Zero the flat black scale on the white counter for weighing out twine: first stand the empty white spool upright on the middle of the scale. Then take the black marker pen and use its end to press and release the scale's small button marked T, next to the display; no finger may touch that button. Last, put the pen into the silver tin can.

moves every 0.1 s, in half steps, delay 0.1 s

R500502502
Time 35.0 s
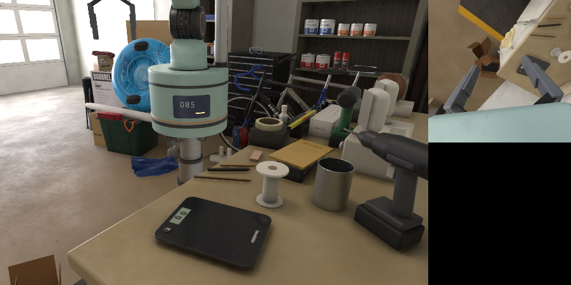C522 R438508441500600500599500514080e465405520

R512512499
R532528493498498498500
R557552487492494497500
R583572481481490493500
R598584476473486490500
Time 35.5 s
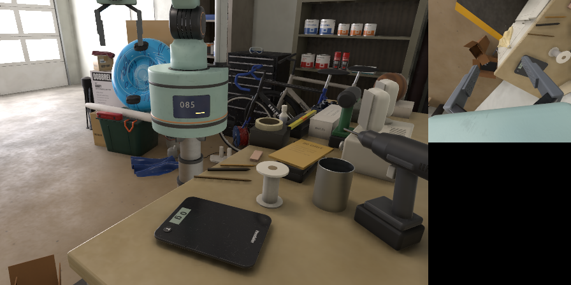C522 R445515439502600496599499516080e466406518

R608592475467482487500
R612594473465480485500
R616596471463480483500
R616596471463480483500
R616596471463480483500
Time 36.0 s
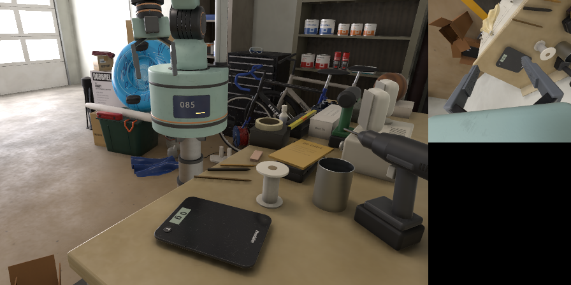C522 R469534433514595473595494530080e464409512

R610594473463480485500
R604588476465480487500
R601584478465482487500
R602580476465482485500
R608582473463480483500
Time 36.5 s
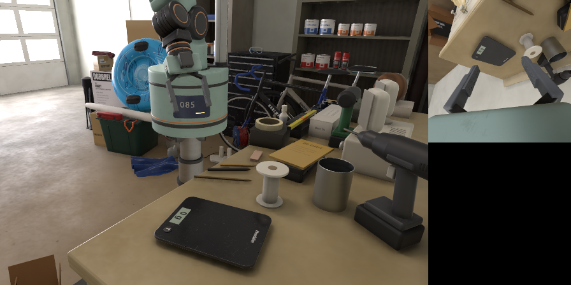C522 R491553429528585455589495545080e440426496

R612582471461480483500
R616584471461480483500
R616586473463482483500
R610584475467482485500
R599578480473486488500
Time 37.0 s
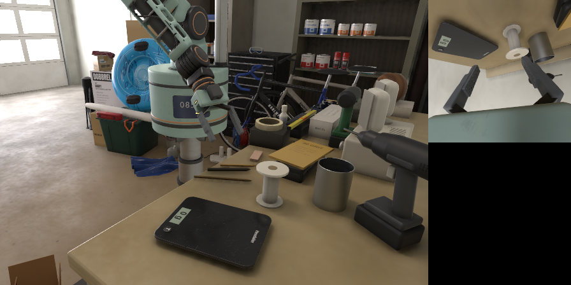C522 R514570423544567440582498558080e424464475

R581568483481490491500
R565554487e525578464
R548542492e522548476
R528526496e517520487
R512512499e510498495
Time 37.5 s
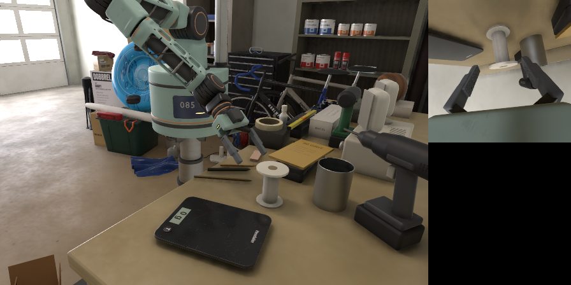C522 R527581420549561437579500561080e429483467

Re506488500
hold
hold
hold
hold
hold
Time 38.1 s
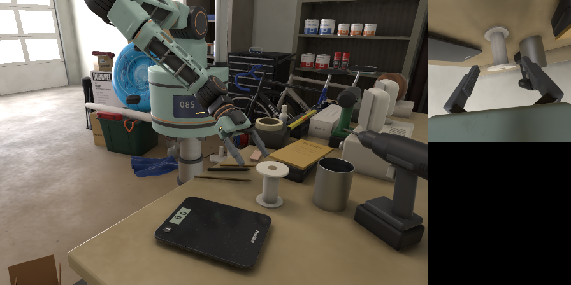C522 R527581420549560437579500561080e429483467

R498502502
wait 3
R509518487
R520534470
R534552451
R542560442
R542558444
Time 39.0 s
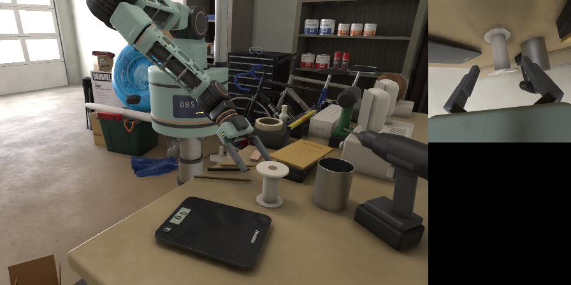C522 R531587415549561437579500561080e434490464

R540552449
R533540459e533530485
R524532470498500500500e525524490
R513520483
hold
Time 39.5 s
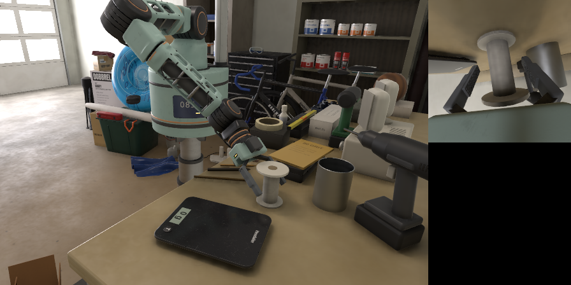C522 R538596405549560437579500561080e441498460

hold
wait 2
R500500502500500500460
R500500502500500500460
R500500502500500500460
R500502502500500500460
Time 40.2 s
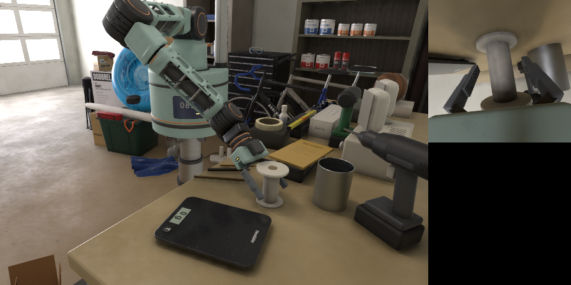C522 R538596405549560437579500561069e442498460

R500502502500500500476
hold
hold
hold
R500502500500500500490
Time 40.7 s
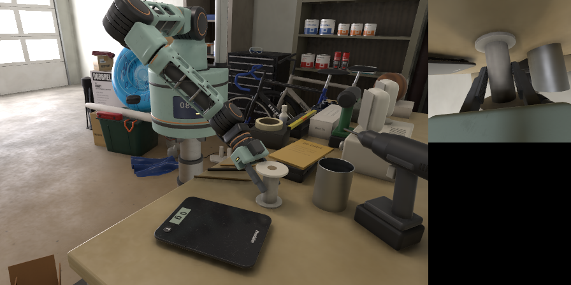C522 R538597405549560437579500561039e442498460

hold
hold
hold
R498482500
R496462496500502500500
R481438483500508500500
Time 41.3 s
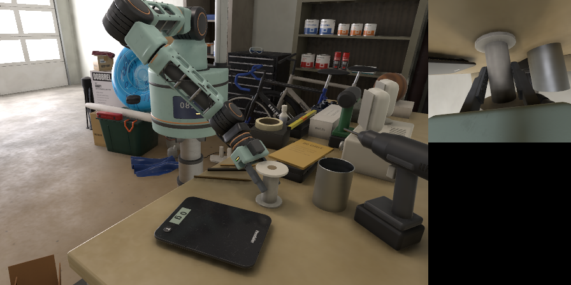C522 R538594405549560437579500561039e442496460

R463428467500516500500e491416511
R435438441500528500500
R414456423500538500500
R398478410500544500500e493462509
R394488406498546500500e494474506
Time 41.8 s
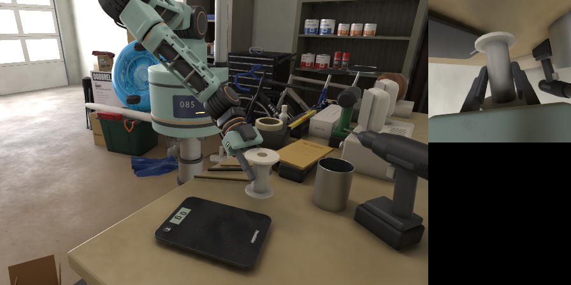C522 R525583393536560429590500545039e440485462

R396496408498544500500e498482504
R403500415500540500500e506490500
R418512428500534500500
R435522443500524500500
R457532463500514500500
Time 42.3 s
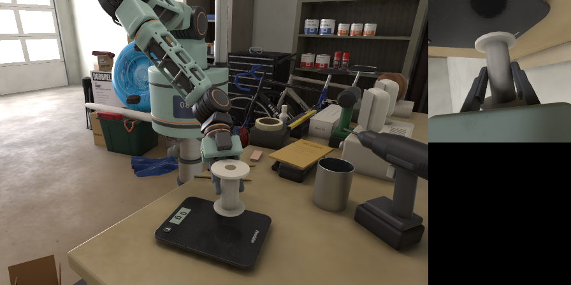C522 R507584375515560422598500519039e440486462

R476534482
R492526495
hold
hold
hold
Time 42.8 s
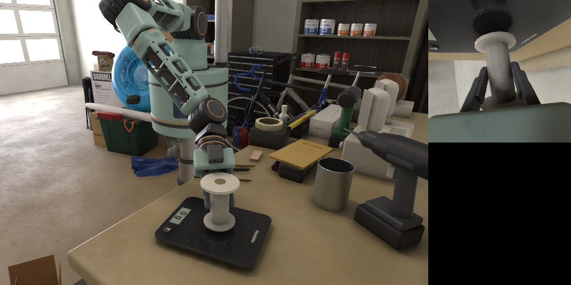C522 R504588373513560421599500516039e441490461

hold
R500506502
R500512502
R500518502
R500518502
R500514500
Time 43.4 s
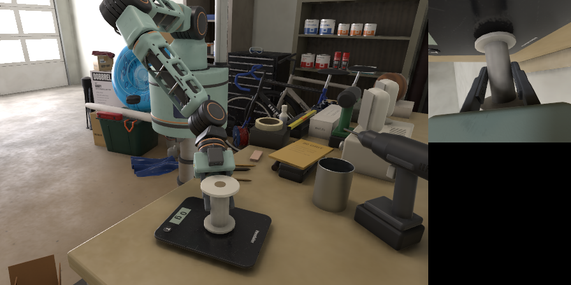C522 R504591373513561421599500516039e441491461

R500510502
R500508502
hold
hold
hold
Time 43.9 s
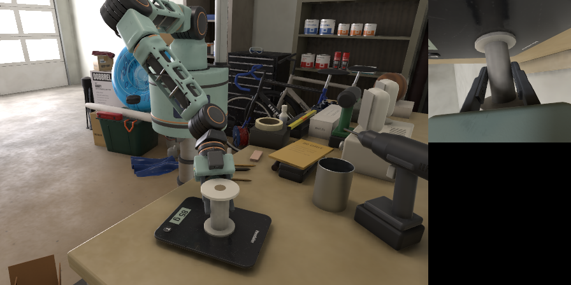C522 R504592373513560421599500516039e441493461

R500502502500502500500
R500502502500502500527
hold
hold
hold
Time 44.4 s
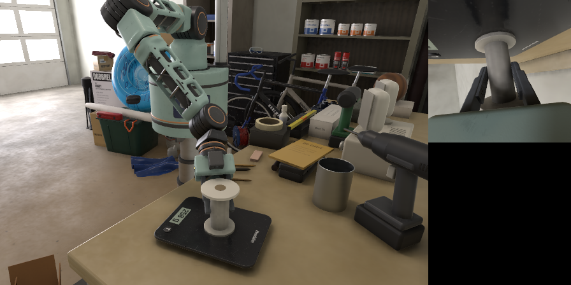C522 R504592373512560421599500515039e442493460

hold
hold
hold
hold
R496486520e481474510
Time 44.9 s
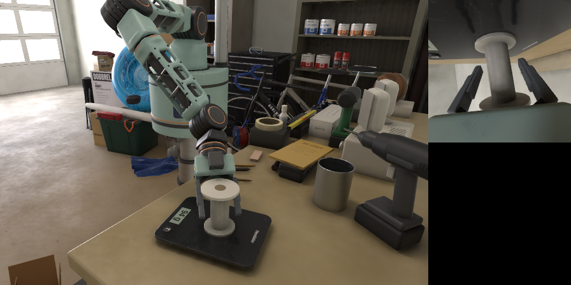C522 R504592373512560421599500515066e442493460

R493470543
R488446571
R487434587500500498500e454416532
R487436589509508491500e459412533
R489450583519516484500e467418533
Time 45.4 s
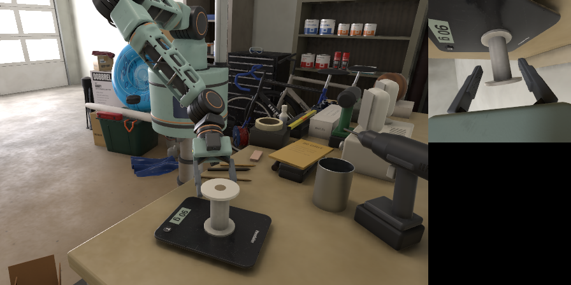C522 R502582386513561422599499515066e434483465

R491466569526522478500
R497480556530526476500
R498488550532528473500
R500492548532528473500
R500498548532528473500e486456521
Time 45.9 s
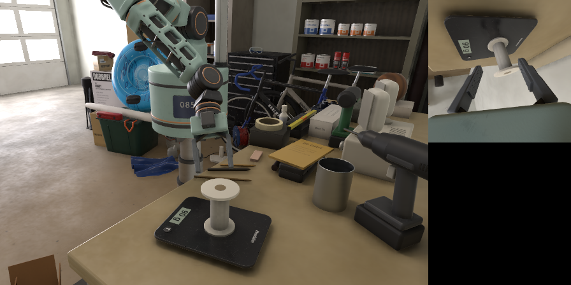C522 R500577398511574434598481495066e431472469

R502502548532526473500
R502506546532528473500
R504508548532526471500
R504510548532528471500
R504512546532526473500
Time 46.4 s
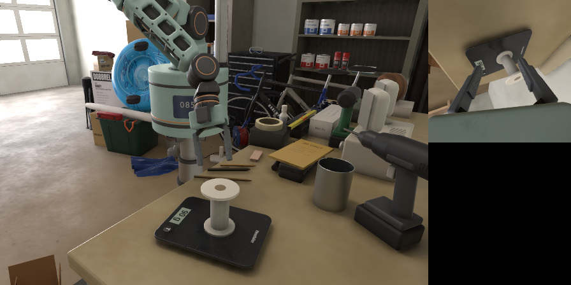C522 R501578408515585450589466470066e428468472

R504514546532528473500e483486515
R506516544532526473500
R506518546532528473500
R504516544532526473500
R506516544532528473500
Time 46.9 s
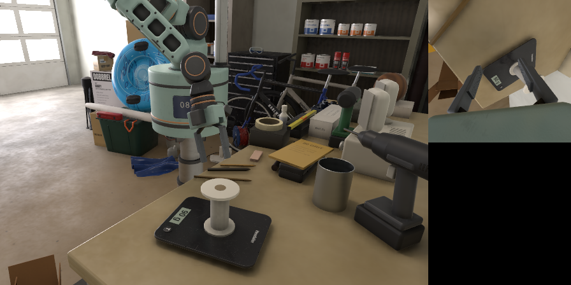C522 R502581417524591466574461445066e424469474

R506516544532528473500e463512519
R506516544530528472500
R506514546530526472500
R506514544530526472500
R508514544532526473500
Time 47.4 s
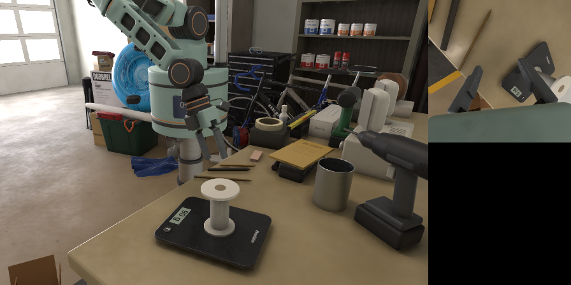C522 R503584426536591481553463424066e416475477

R506514544532528473500
R506514544532528473500
R506514544532528473500
R505512542532526471500
R505512542532526471500
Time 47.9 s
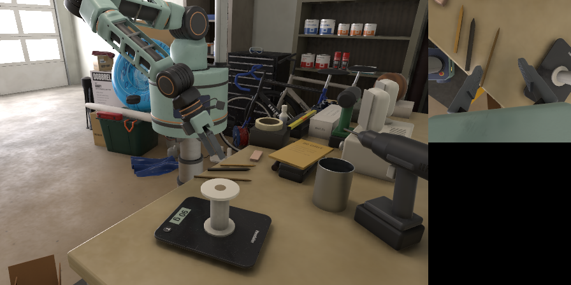C522 R504586434551586493530475408066e406486482

R505514542532526471500
R505512540530526474500
R507512540530526476500
R505512540526524478500
R505514542524520480500
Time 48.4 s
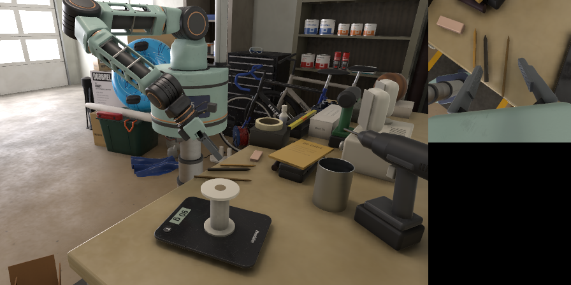C522 R505588443565576500509492401066e397500490

R504516544517514485500
R501518542511508489500
R503514532
R501508518502502498500
hold
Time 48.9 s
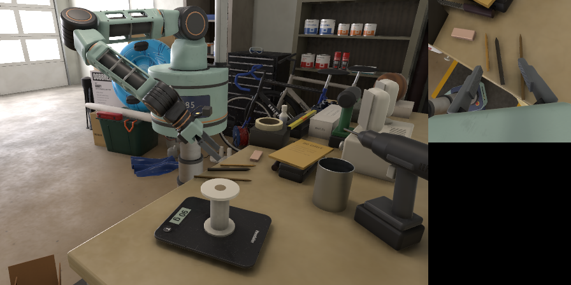C522 R505591450571570501502500400066e393506495

hold
hold
R500520502500500500460
R500538504500500500460
R500558506500500500460
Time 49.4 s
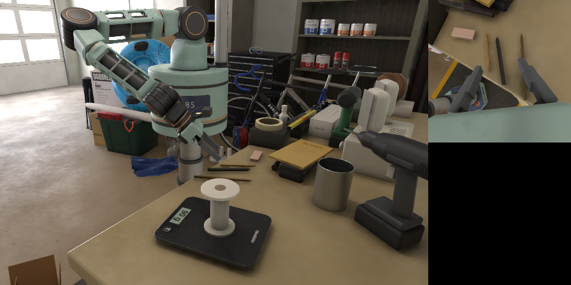C522 R505593450571571501501500400064e394507495

R500564504500500500460
R500562504500500500478
R500556502
R500542502
R500532502
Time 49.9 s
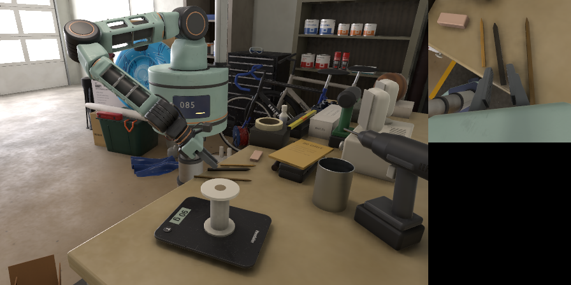C522 R505605451571570501502500400023e395516495

hold
hold
R500504500
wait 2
R500504500500500502490
R500504500500500502490
R500504500500500500490
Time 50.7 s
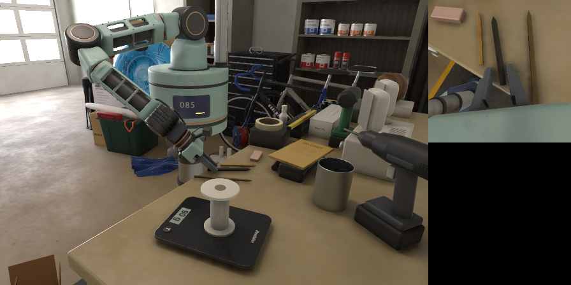C522 R505607451571571501501500400022e396517494

R500502500500500500484
hold
hold
hold
hold
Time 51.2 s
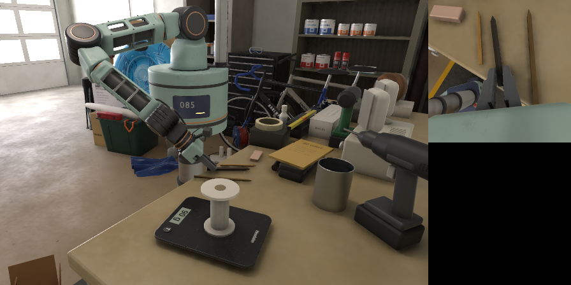C522 R505607451571571501501500400010e396517494

hold
R500478502
R500452500498498502500
R498426494491492509500
R493414489483484515500
R492418481476476522500
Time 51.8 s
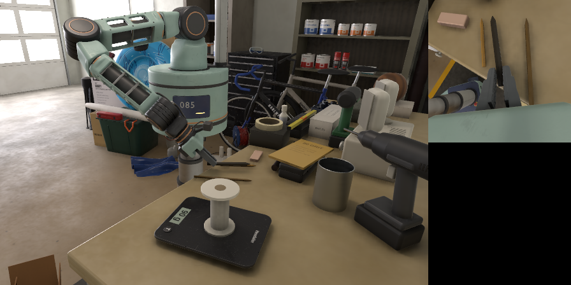C522 R505599450569573501504498400010e395506492

R490428475474472526500
R485440467472472528500
R483448459470472528500
R478456452470470530500
R478462446470470530500
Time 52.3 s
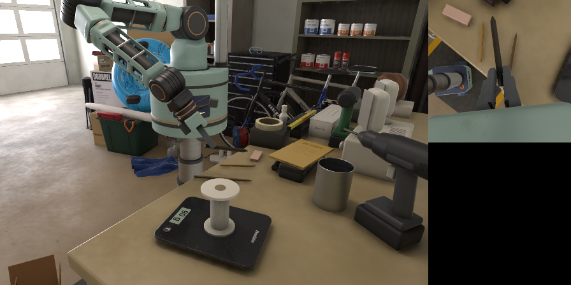C522 R502585444554584497525481405010e402484486

R475470438470472530500
R475476436470472528500
R473482434470472528500
R472486432470470530500
R472490430470470530500
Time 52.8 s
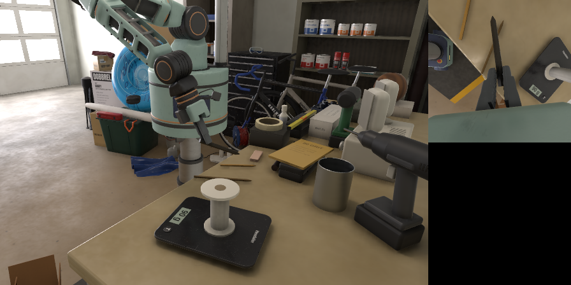C522 R497579431537592488549470418010e411472482

R472490430470472530500
R472490430470472530500
R470488430470472528500
R472488428470470528500
R472490428470470528500
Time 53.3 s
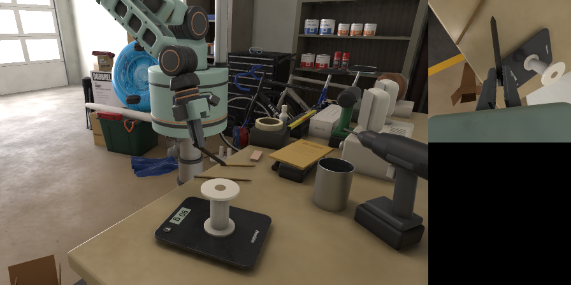C522 R491576416521594474571467438010e419466478

R472488428470472530500e531474489
R472488430470472530500e527478492
R472486428470472530500
R474488430470470528500
R472488428470470528500
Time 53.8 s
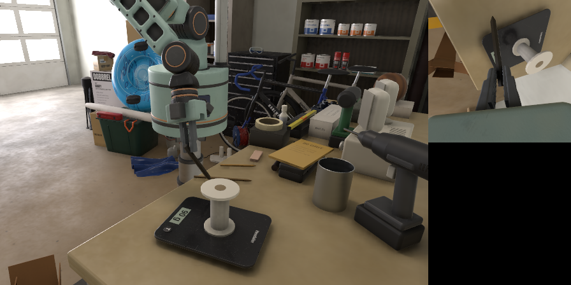C522 R485574401509590458588473461010e425463475

R474486430470472528500
R472486428468472531500e511500493
R474486428468472531500e506506494
R474490428470472528500e503512492
R474494428472472526500e503514492
